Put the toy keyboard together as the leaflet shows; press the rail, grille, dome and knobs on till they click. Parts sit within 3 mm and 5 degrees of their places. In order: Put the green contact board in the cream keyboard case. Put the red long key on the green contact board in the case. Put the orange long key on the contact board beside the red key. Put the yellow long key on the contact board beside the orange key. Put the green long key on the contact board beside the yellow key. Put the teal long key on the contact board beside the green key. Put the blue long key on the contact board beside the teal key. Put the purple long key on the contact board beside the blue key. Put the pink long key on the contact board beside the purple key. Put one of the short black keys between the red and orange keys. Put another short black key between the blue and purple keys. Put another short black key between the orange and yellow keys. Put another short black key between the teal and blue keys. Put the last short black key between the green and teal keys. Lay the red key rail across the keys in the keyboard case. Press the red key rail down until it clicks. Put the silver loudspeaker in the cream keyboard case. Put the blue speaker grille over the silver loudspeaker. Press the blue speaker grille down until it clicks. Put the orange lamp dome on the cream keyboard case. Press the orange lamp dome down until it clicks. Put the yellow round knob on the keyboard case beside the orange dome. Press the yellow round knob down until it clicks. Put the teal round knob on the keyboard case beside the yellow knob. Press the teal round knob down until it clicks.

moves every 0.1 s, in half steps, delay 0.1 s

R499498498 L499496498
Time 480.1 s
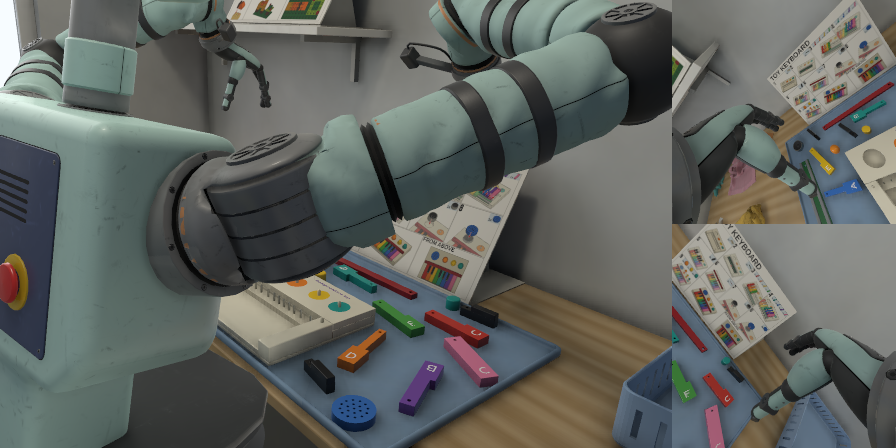C518 R555537458500600500563500578081t513490603i518589604m503590605e562503368 L461532514500600500437500422080t513510603i518411604m503410605e378517501

R499500498 L499498498
Re499496503 L499500498e500496500
Re498486501 Le497490497
Re498482501 Le497486497
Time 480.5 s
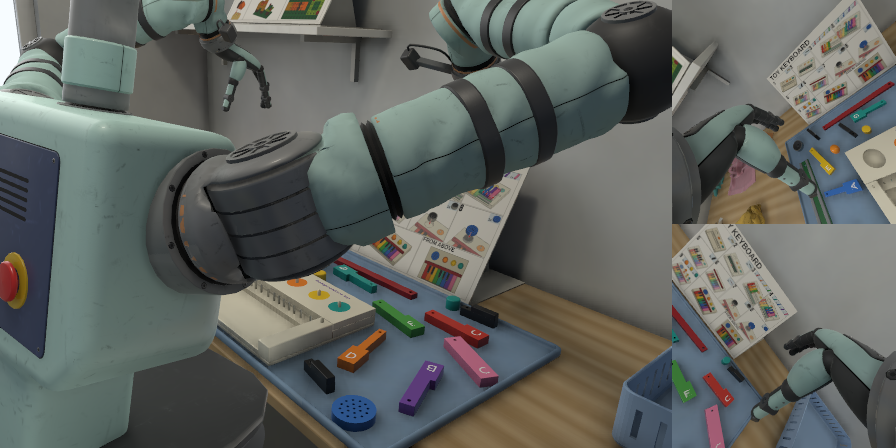C518 R555537458500600500563500578081t513490603i518589604m503590605e562502368 L461532515500600500437500422080t513510603i518411604m503410605e378517501

R499498496e498482501 Le497484497
R499500496e497484499 L499498496
R499498498
hold
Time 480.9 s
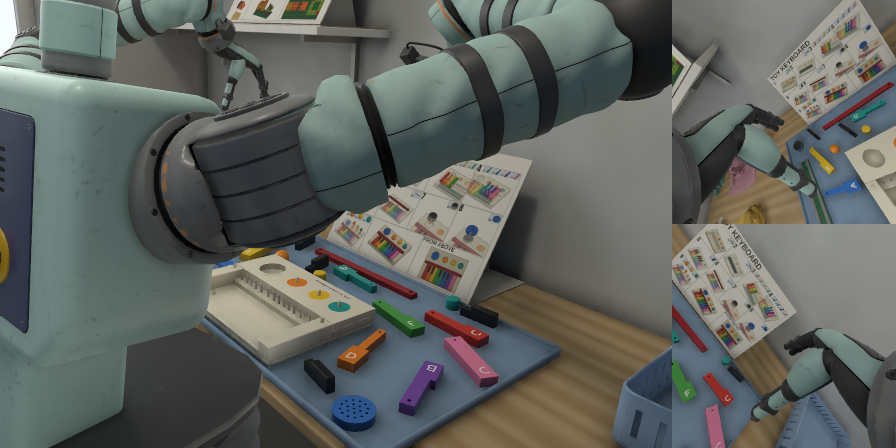C518 R554537457500600500563500578081t513490603i518589604m503590605e561498367 L461531514500600500437500422080t513510603i518411604m503410605e376513499

hold
hold
hold
hold
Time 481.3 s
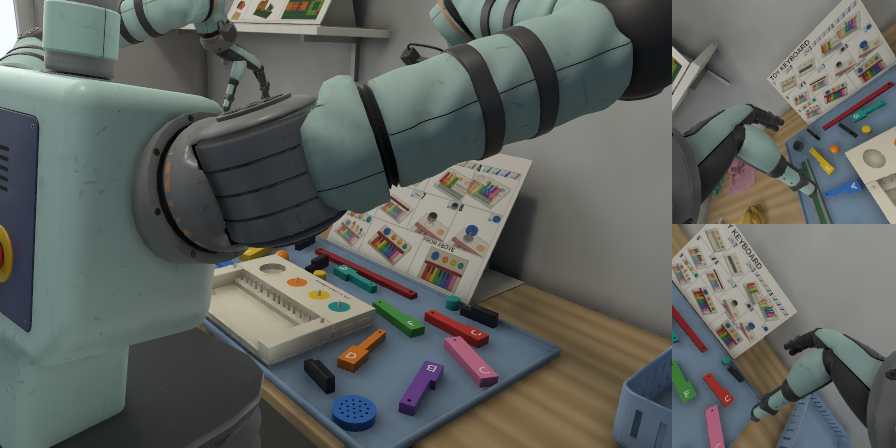C518 R555537458500600500563500578081t513490603i518589604m503590605e561498367 L462532515500600500437499422080t513510603i518411604m503410605e377513499

B500504497
B500515491
B500530483
B501543475
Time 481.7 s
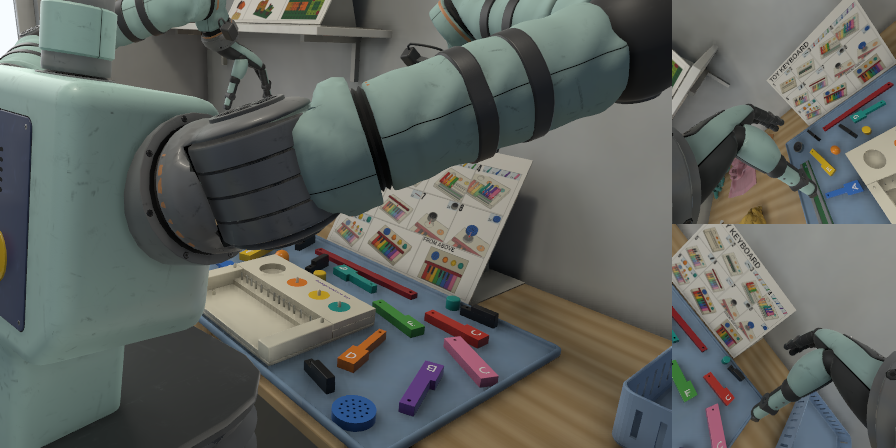C518 R554537457499600500564500577081t513490603i518589604m503590605e559497368 L462531515499600500436500423080t513510603i518411604m503410605e376513502

B502552470
B502557467
R500498500 B501558466
B501554467
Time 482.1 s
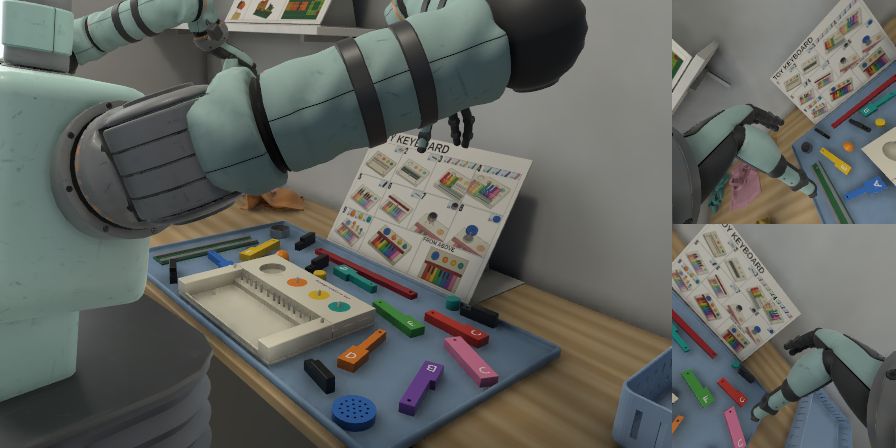C518 R542537463500600500571500570081t513490603i518589604m503590605e541497371 L455532530500600500429500429080t513510603i518411604m503410605e370513521

B502547472
B501536479
B500523486
B500509494
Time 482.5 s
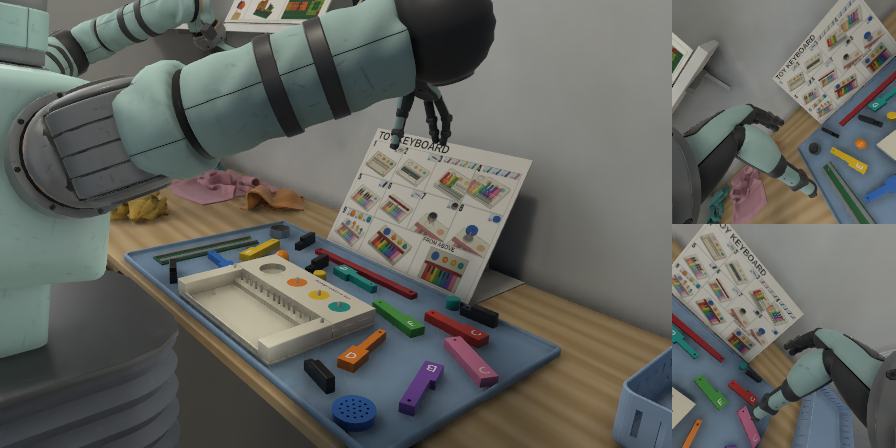C518 R534537467500600500576500564081t513490603i518589604m503590605e525498375 L453532540500600499424500435080t513510603i518411604m503410605e368513539

hold
hold
hold
hold
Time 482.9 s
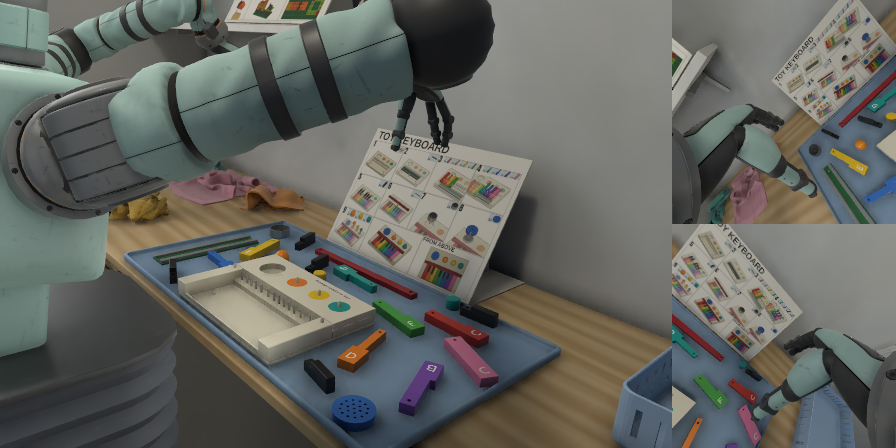C518 R535537465500600500577500564081t513490603i518589604m503590605e523498375 L455531538500600500423500436080t513510603i518411604m503410605e368513541

hold
hold
hold
hold
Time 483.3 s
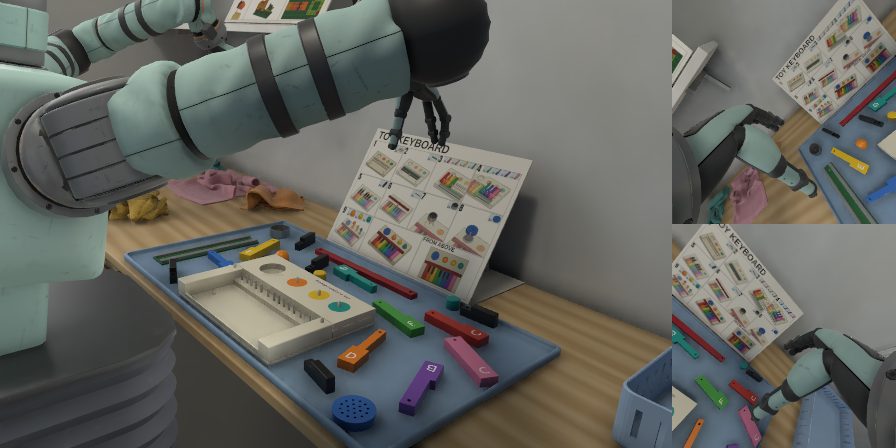C518 R534537466500600500577500564081t513490603i518589604m503590605e523498376 L453532540500600500423500436080t513510603i518411604m503410605e368513541

hold
R496500499501500504500
R487504500503502509500
R479512501506504517500
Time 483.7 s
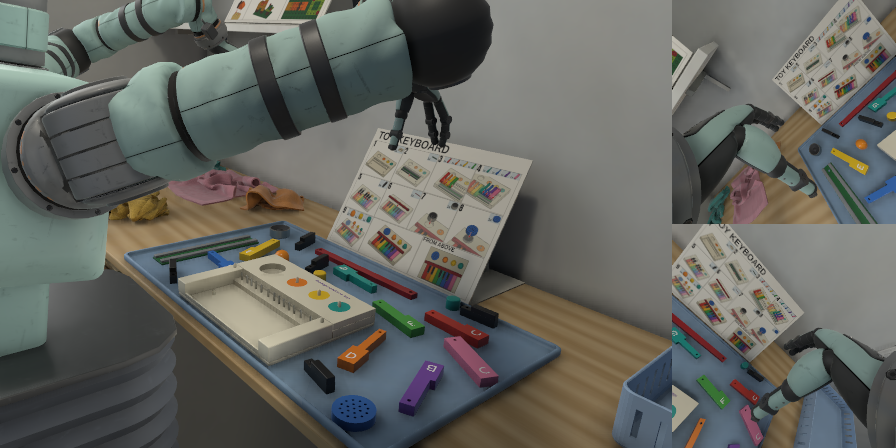C518 R534537466498600501577501564081t513490603i518589604m503590605e523498376 L454531539500600500423500436080t513510603i518411604m503410605e368513541

R473518501507506527500e504510499
R463520504510508537500e503510497
R453522505514512546500e504514494
R445520506515516556500e506520494
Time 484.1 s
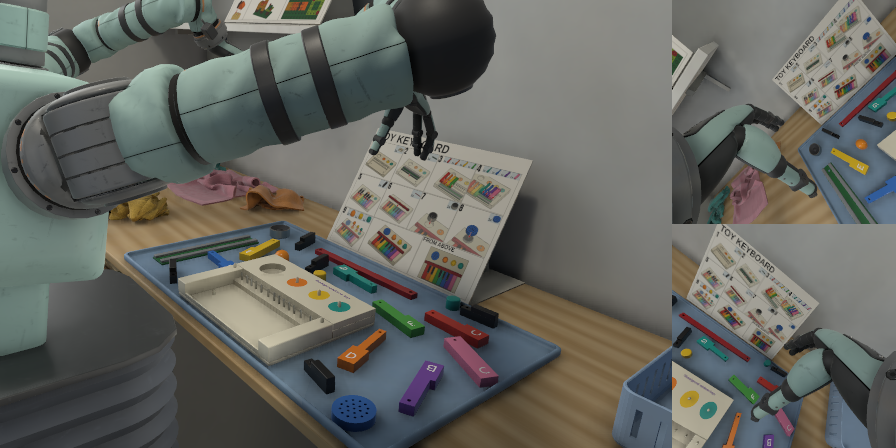C518 R528541467480598506578512561081t513490603i518589604m503590605e524500375 L454531539500600500423500436080t513510603i518411604m503410605e368513541

R439512508516520566500e508526491
R436506511515526575500e509530489
R439494512516532583500e506530485
R443480513514538590500e507532485
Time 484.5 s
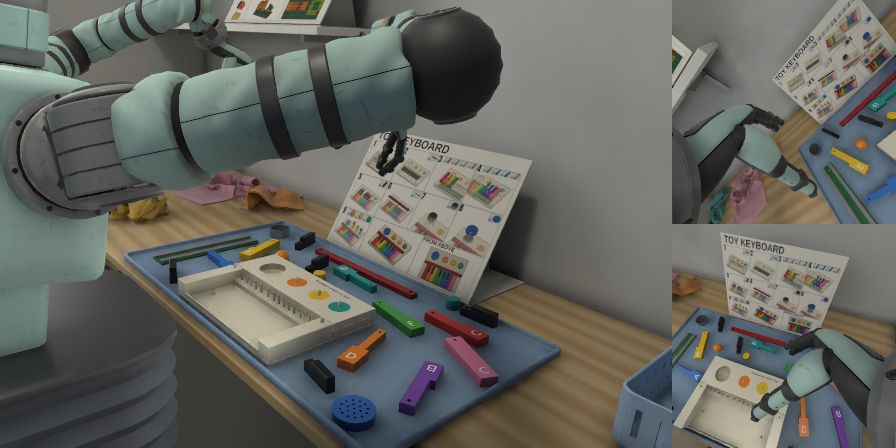C518 R512544471434570526572548550081t513490603i518589604m503590605e525505372 L454531540500600500423500436080t513510603i518411604m503410605e368513541

R452472514511544600500e507538485
R470458519507550607500e506536479
R494450519503556613500e503530478
R517450518498558619500e502534476
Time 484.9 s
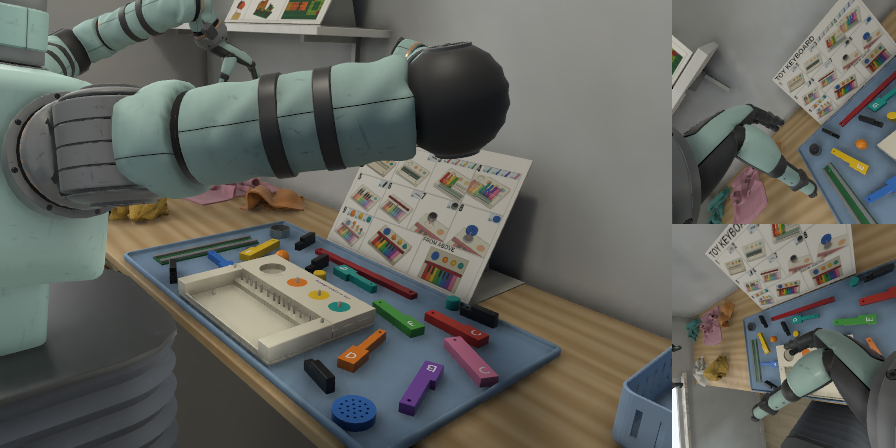C518 R503535476419507558533588536081t513490603i518589604m503590605e526511368 L454531540500600500423500436080t513510603i518411604m503410605e368513541

R543456515494560625500e502540476
R566466509489562628500e500534475
R587486502484562632500e499536471
R599510494482562633500e497534472
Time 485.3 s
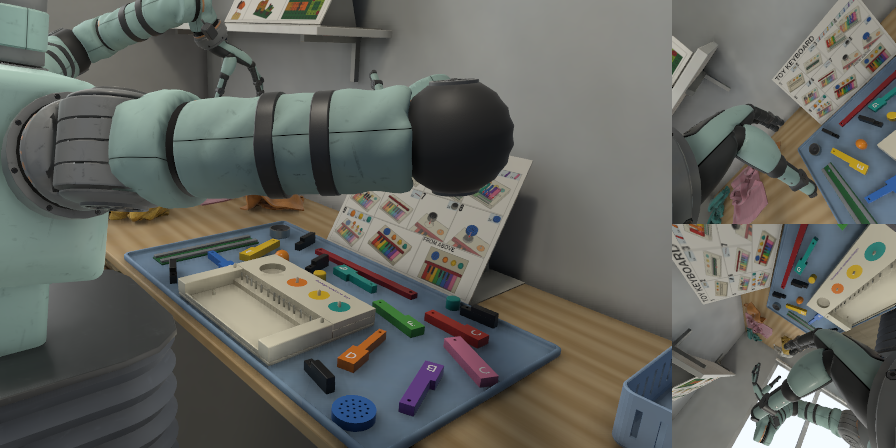C518 R516525480475457587459586531081t513490603i518589604m503590605e526518362 L454531539500600500423500436080t513510603i518411604m503410605e368513541

R604536482479560632500e495528474
R600556470477558632500
R588576462477558630500
R571592453478556628500
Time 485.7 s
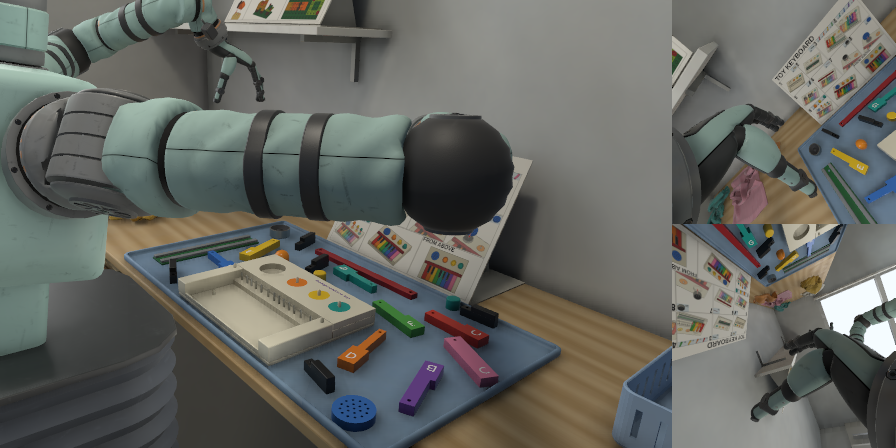C518 R541536475550487585418525552081t513490603i518589604m503590605e525524355 L454531539500600500423500436080t513510603i518411604m503410605e368513541

R552602447479552623500
R533602440478550615500e492514475
R516598435474548604500e492512475
R500590432470544591500e492510482
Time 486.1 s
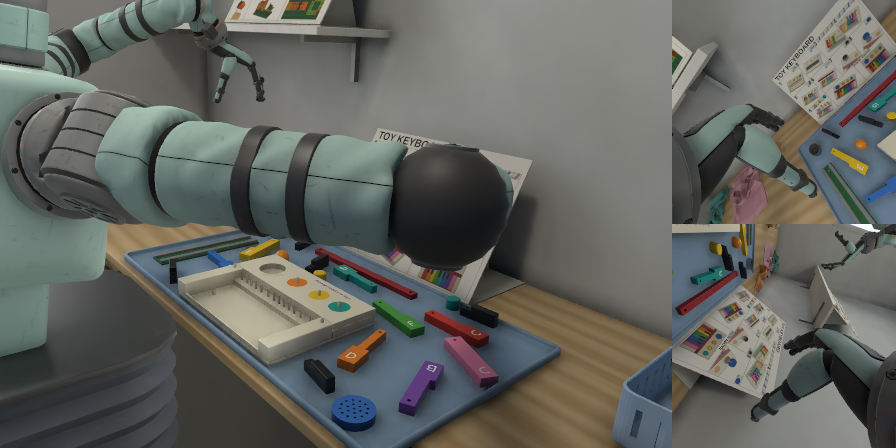C518 R552561462561555557450471581081t513490603i518589604m503590605e523528349 L454532539500600500423500436080t513510603i518411604m503410605e368513541

R487580431467540577500e491504480
R476568428465534565500e492500482
R470556430464528557500e493502485
R467540439467520547500e494502487
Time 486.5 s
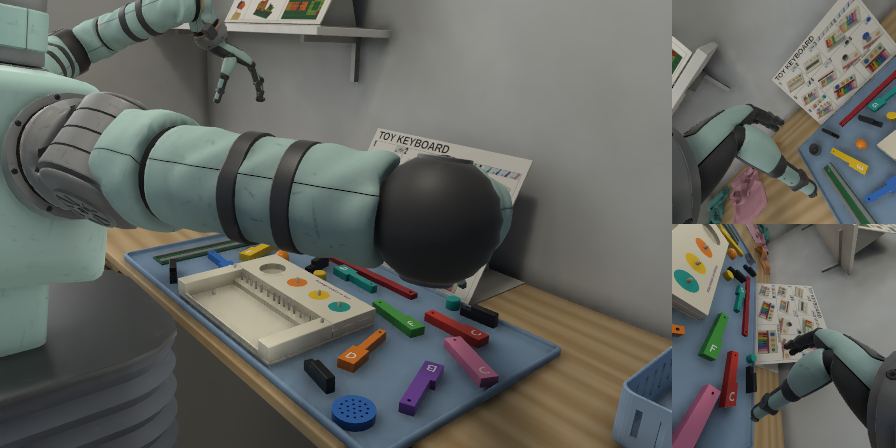C518 R548580446530592525492477597081t513490603i518589604m503590605e521529344 L454531539500600500423500436080t513510603i518411604m503410605e368513541

R466530448473514539500e495504491
R469522458477510531500e498498494
R476512466482508523500e499500496
R482506479488506515500
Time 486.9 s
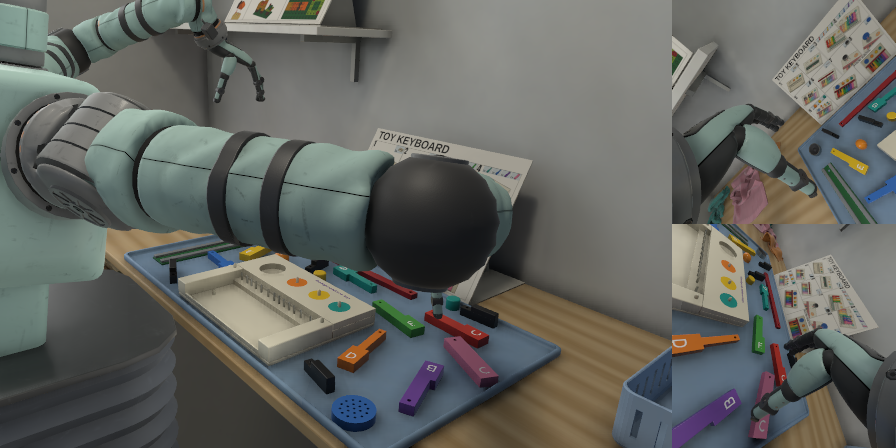C518 R540587434505600504507496600081t513490603i518589604m503590605e519529341 L454532539500600500423500436080t513510603i518411604m503410605e368513541

R490500489494502506500
hold
hold
hold
hold
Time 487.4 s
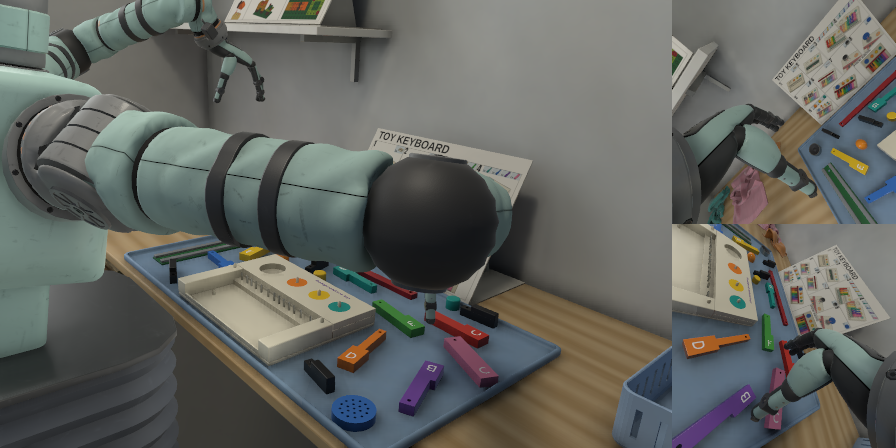C518 R538588432500600500508500600081t513490603i518589604m503590605e519529340 L454531539500600500423500436080t513510603i518411604m503410605e368514541

hold
hold
R497494499
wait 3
R508502516500512500500t500504501i500496501m500496500 L492518501500514500500t500496501i500504501m500504500
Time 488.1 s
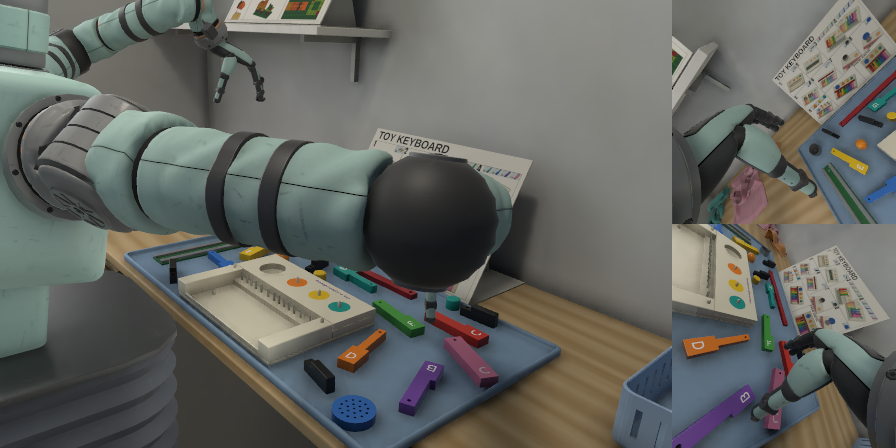C518 R538587432500600500508500600081t513490603i518589604m503590605e519529340 L454531539500600500423500436080t513510603i518411604m503410605e368514541

R517510538500528500500t500510501i500490501m500490500 L487540505500528500500t500490501i500510501m500510500
R529518560500544500500t500511501i500488501m500488500 L482564508500544500500t500489501i500512501m500512500
R537524578500556500500t500513500i500488500m500488500 L478584510500558500500t500488500i500511500m500512500
R542528587500562500500t500511500i500489500m500488500 L474592511500564500500t500494500i500502500m500501500
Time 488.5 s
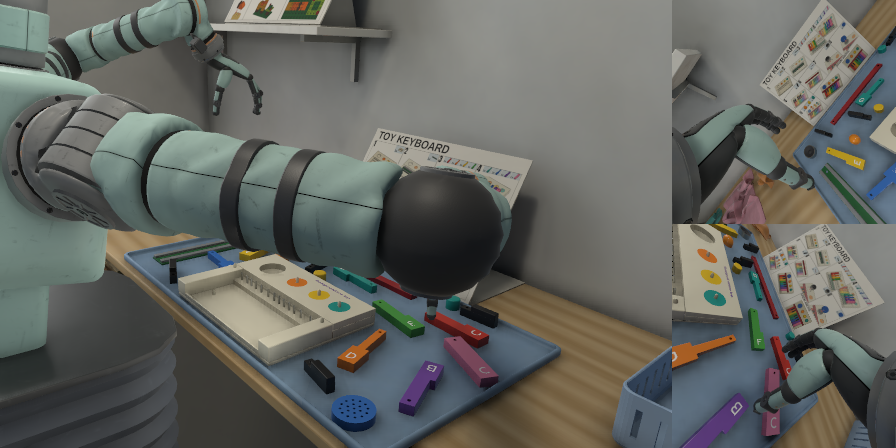C518 R543590440500600500527500596070t513498605i518580606m503581605e522533347 L452540540499600500412499452070t513502605i518420606m503419605e361519541

R542528587501564497500t500512500i500489500m500488500 L473594509500566500500t501478499i500513500m500507500
R540534579501560497500t500512500i500489500m500488500 L473596509500566500500t500497500i500501500m500501500
R536542568501552497500t500506500i500498500m500499500 L473596509500566500500t501483498i500511499m500508499
R520544542501532497500t501520496i500489498m500495499 L473598509500568500500t499508500i500496500m500501500e502580493
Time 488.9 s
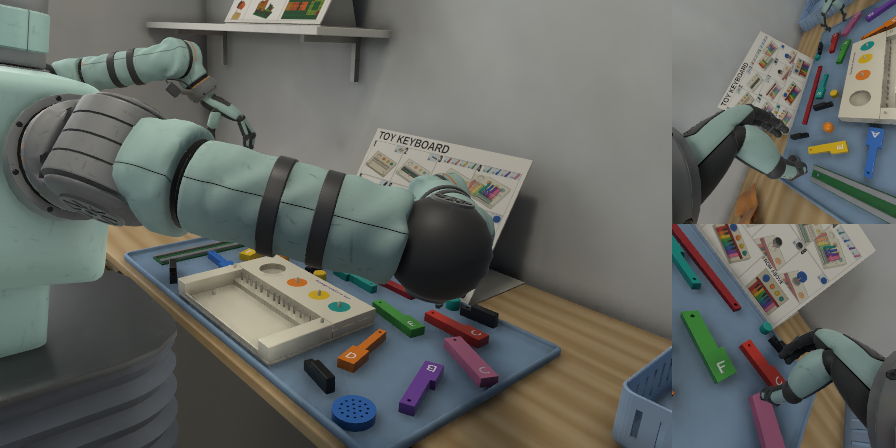C518 R552598458499600500567501574044t513511605i518567606m503567605e526544367 L447561543499600500400499500046t513487605i518430606m504426605e352531539

R505538515501512497500t500501500i500497500m500496500 L475596508502568499500i500497500
R501522502t500508499i500492499m500495499 L475596506502568499500
Rt502520494i499484496m500489498 L476594504502566499500
Rt500497500i500501500m500499500 L479592505502560499500
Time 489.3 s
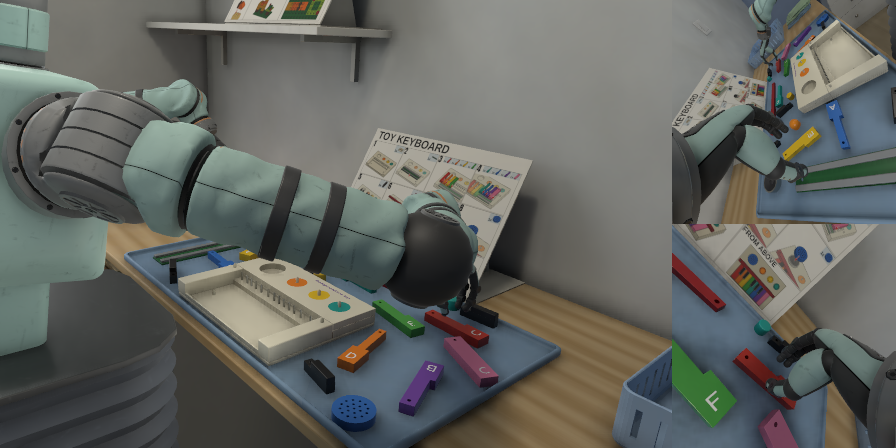C518 R555605464499600500577500564028t513521604i518560605m503563605e525550376 L442581545500600500410500543051t512492605i518428606m504427605e353547537

Rt499493501 L483588506501548502500
L491570503501528502500
L496544499503510501500
L497520497
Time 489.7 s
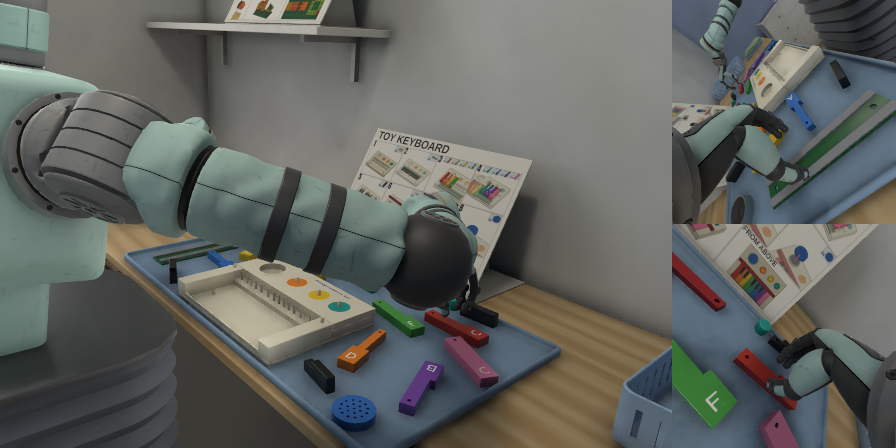C518 R555606464500600500577500564028t513520604i518560605m503561605e525550376 L438603546500600499435501576055t512494605i518427606m504427605e359558535

hold
hold
hold
hold
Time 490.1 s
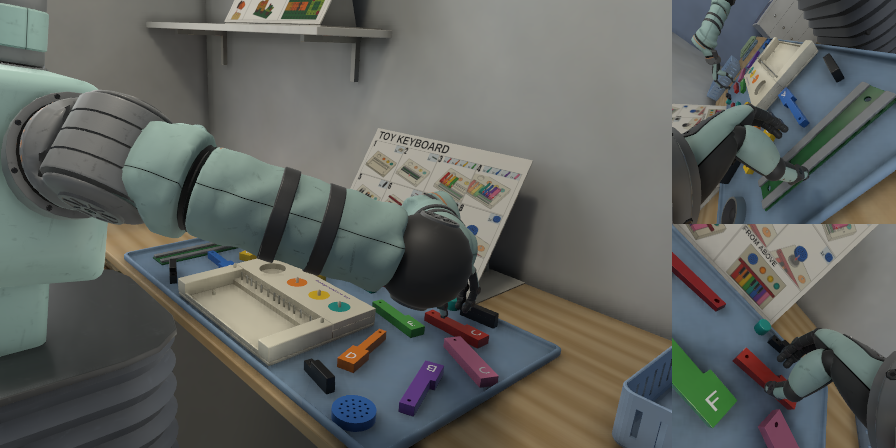C518 R555606464500600500577500564031t512517604i518561605m503561605e525550376 L437606546500600500436500576055t512494605i518427606m504427605e359559535

hold
L499494498
L499492496
hold
hold
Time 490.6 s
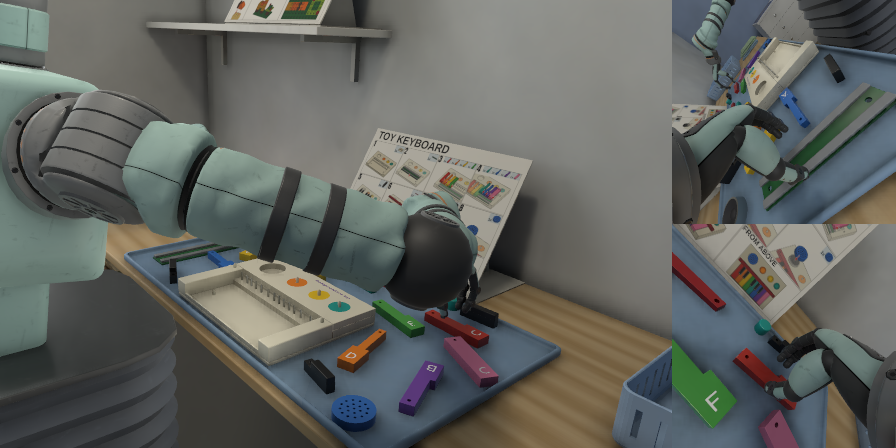C518 R555606464500600500577500564031t512517604i518561605m503561605e525550376 L437605546500600500435500576055t512494605i518427606m504427605e359559535

hold
L496516501
L494534502
L496536501
L497528499t501498500i500502500m500503500
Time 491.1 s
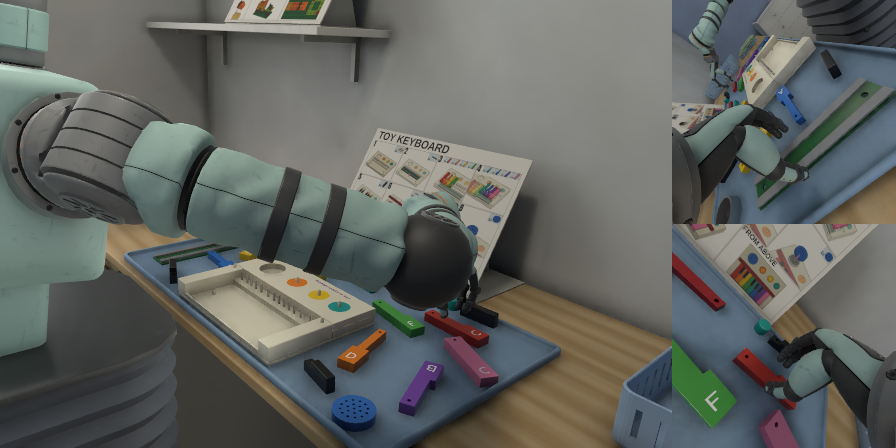C518 R555606464500600500577500564031t512517604i518561605m503561605e525550376 L437609547500600500436500576055t512494605i518427606m504427605e359561534

L499514498t501495500i500504500m500505500
L499502498m500505500
Lt500496500i500504500m500505500
Lt500496500i500504500m500505500
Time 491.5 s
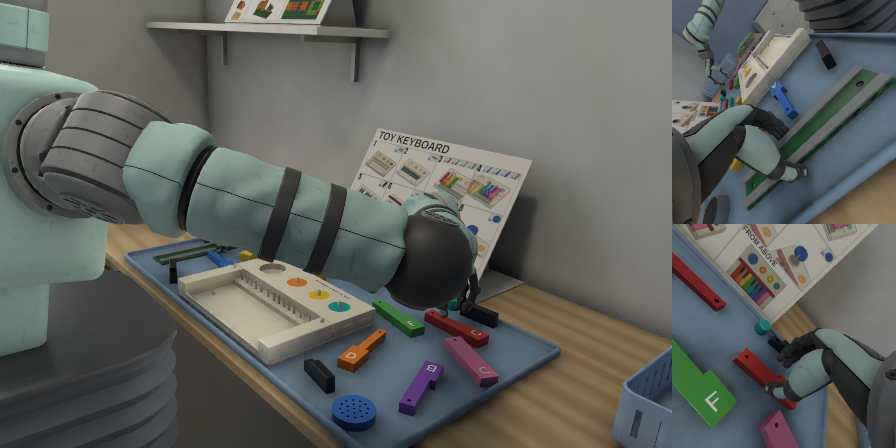C518 R555606464500600500577500564031t512517604i518561605m503561605e525550376 L437614547500600500435500576048t513491605i518430606m504431605e360563533

Lt500496500i500504500m500505500
Lt500501500i500505500m500500499
Li500505500m500499500
Lt500496500i500502500m500502500
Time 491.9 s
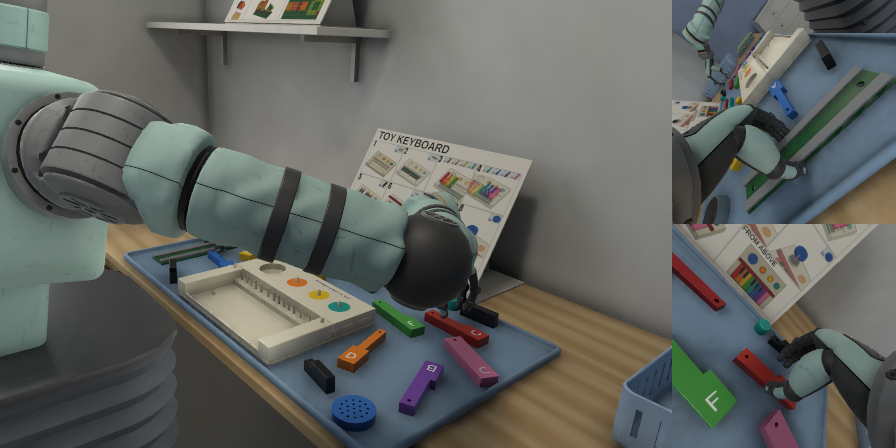C518 R555606464500600500577500564031t512517604i518561605m503561605e525550376 L437614547500600500435500576043t513490605i518434606m504434605e360563533

Lt500491499i500503499m500504500
L499494498i500502499
L499478498i500504499
L499456496t500492499m500504499
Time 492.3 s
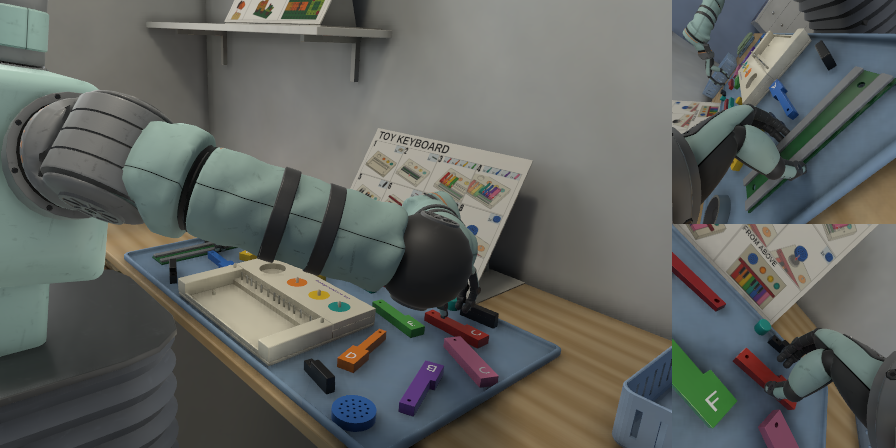C518 R555606464500600500577500564031t512517604i518561605m503561605e525550376 L437613547500600500435500576041t513488604i518435605m504435605e360563533

L503434484500494500500t500492499i500505499
L511422469500484500500t501490499i500506499m500505499
L520446440500466500500
L528480414500450500500t501488498i500507499m500505499
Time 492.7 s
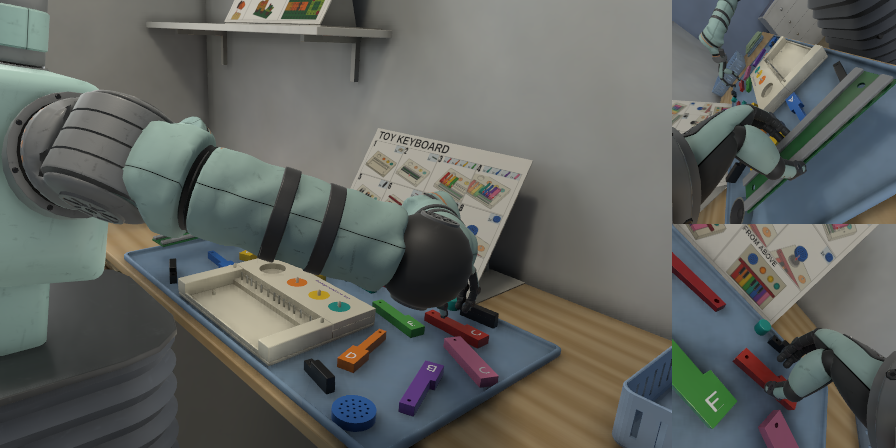C518 R555606464500600500577500564031t512517604i518561605m503561605e525550376 L439600542499600501429499570040t513488604i518435605m503435605e357557535

L532496402499444498500t501486498i499508499m500506499e478516486
L534498400499444498500e494522489
L534498400499444498500t500484498i499510499m500507499e510526492
L534498400499444498500e529538492
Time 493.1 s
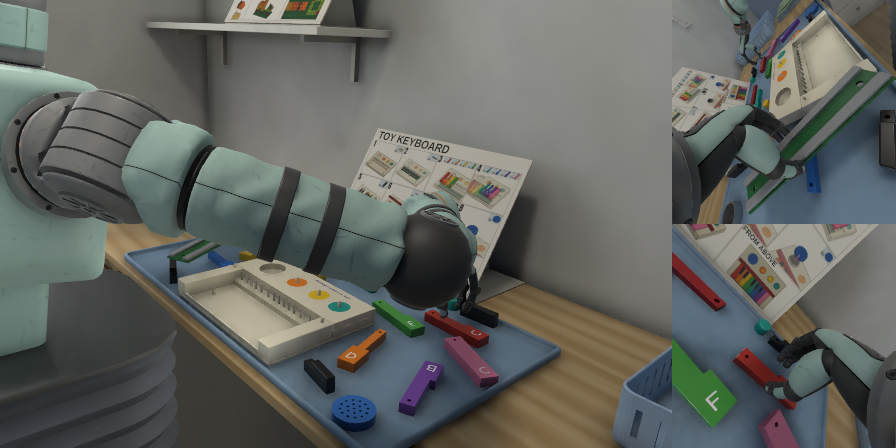C518 R555606464500600500577500564031t512517604i518561605m503561605e525550376 L446599521499600501406498535039t513488604i517436605m503436605e352558533

L534498400499444498500t501482497i500511498m500507498e551554487
L534498400497444499500e571568480
L536496401497442499500e593574470
L535496404499442498500e612576456
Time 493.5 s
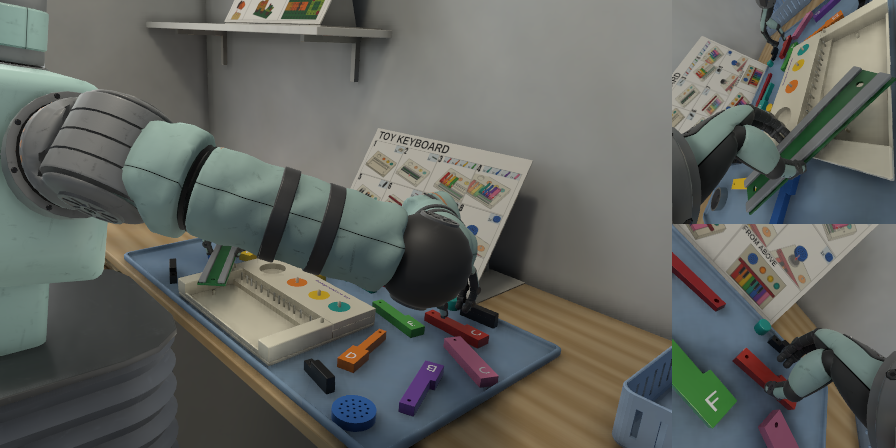C518 R555606464500600500577500564031t512517604i518561605m503561605e525550376 L453600500499600501400499493039t513488605i517436605m503436605e362569530

L534496402499444498500e622578435
L532498402500444500500e622580406
L530498409500446500500e605580373
L527502419500452500500
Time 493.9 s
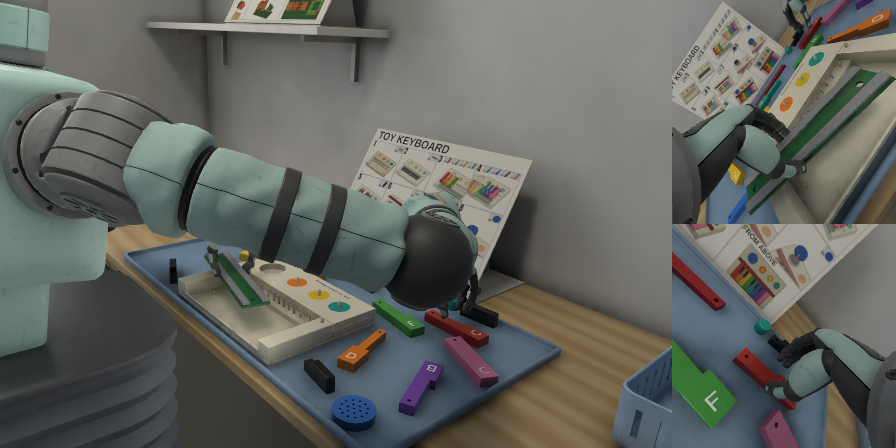C518 R555606464500600500577500564031t512517604i518561605m503561605e525550376 L460600481500600500410500457039t513488605i517436605m503436605e388586516

L517514446502468499500
L506524473502484499500
L498520494
hold
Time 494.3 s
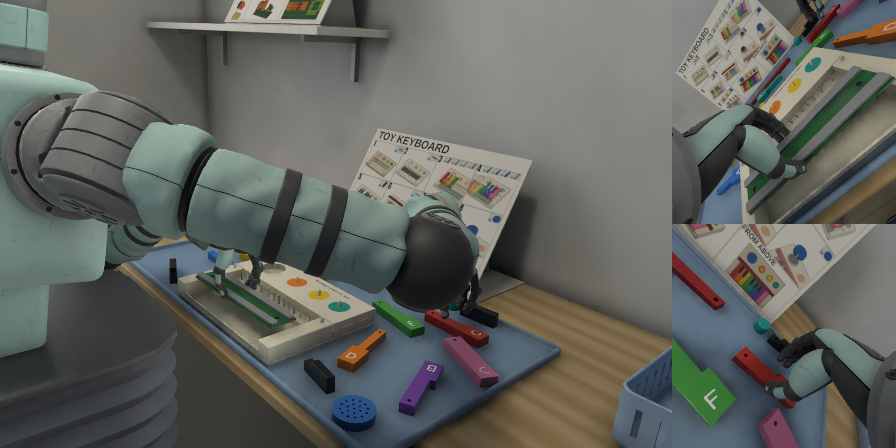C518 R555606463500600501577500564031t512517604i518561605m503561605e525550376 L464603468500600501423501436039t513488605i517436605m503436605e397597494

Lt500482497
hold
hold
hold
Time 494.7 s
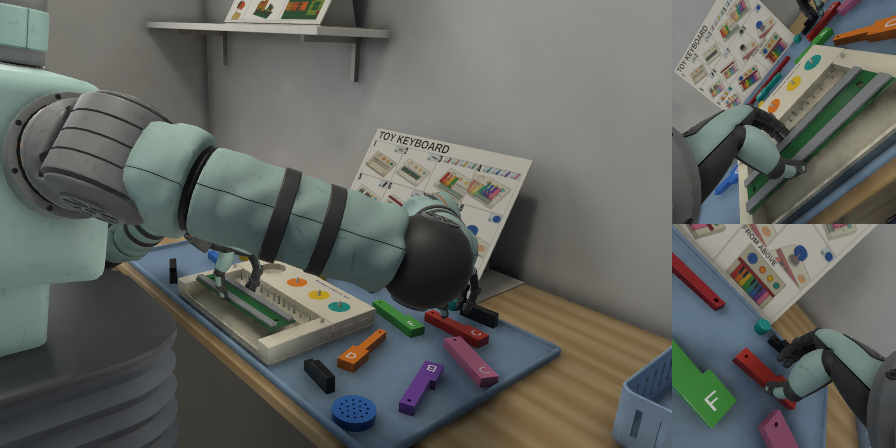C518 R555606464500600500577500564031t512517604i518561605m503561605e525550376 L464604469500600501423501436039t513488605i517436605m503436605e397597495

hold
L496498501
hold
hold
L497496499
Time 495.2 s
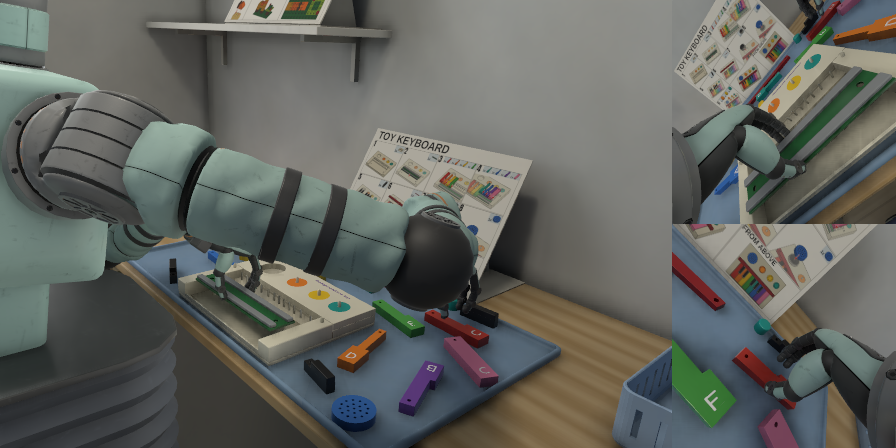C518 R555606464500600500577500564031t512517604i518561605m503561605e525550376 L464604469500600501423501436039t513488605i517436605m503436605e396596495

hold
L497500499e505492513
L498508501500502500500
L501512502
L499512503
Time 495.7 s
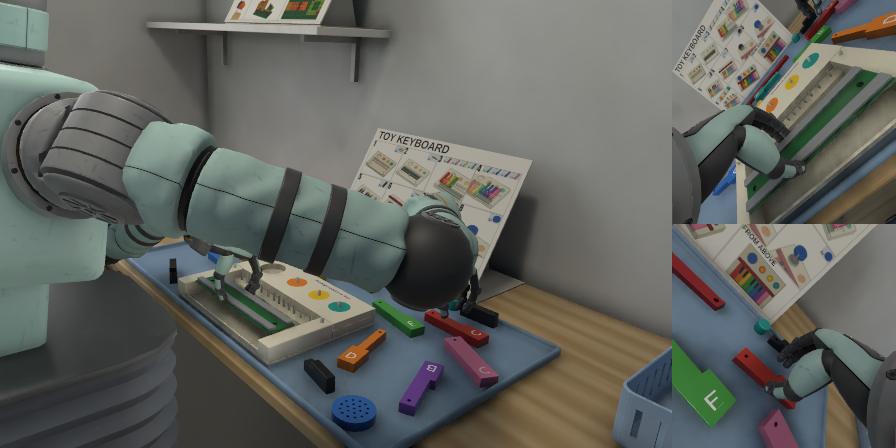C518 R555606464500600500577500564031t512517604i518561605m503561605e525550376 L464605469500600501423501436039t513488605i517436605m503436605e397595498

L498512501
L497510499
R497496499 L497510499
L498510501
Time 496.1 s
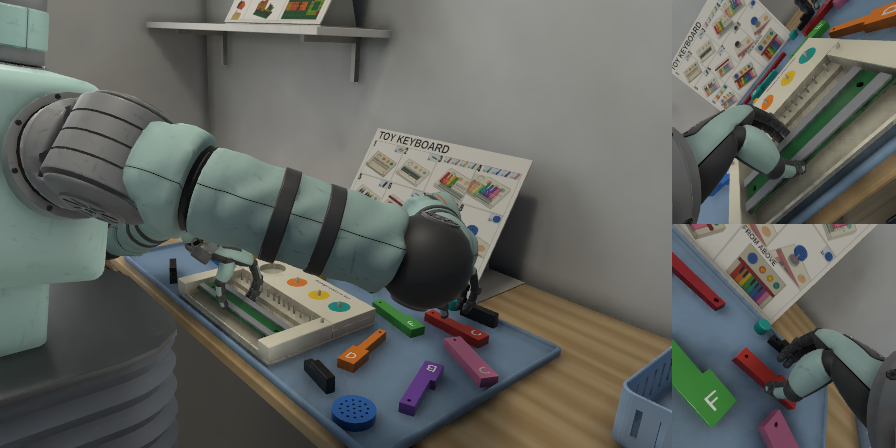C518 R555606464500600500577500564031t512517604i518561605m503561605e525550376 L464609469500600501423501436039t513488605i517436605m503436605e396594501

L498508501
hold
hold
hold
R496508499 L497498499
